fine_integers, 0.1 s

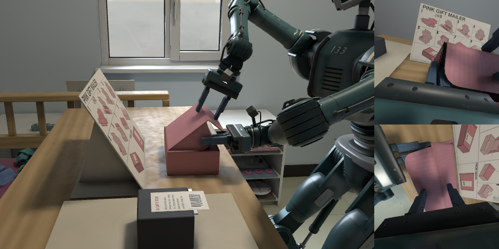R 464 -31 163, 41 -2 -91, 91 -2 41, 51. L 487 61 105, 100 -2 -6, -2 -100 1, 4. Base. Camera 651 996 458, -11 -94 -31, -99 11 2
46427,-3067,16266,20048,19571,4192,5108,48702,6088,10484,22764,-186,21349,412,0,0,0

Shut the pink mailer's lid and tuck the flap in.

46583,-3106,16124,20025,19528,4207,5103,47753,6079,10483,22726,-231,21321,1642,18,10,0
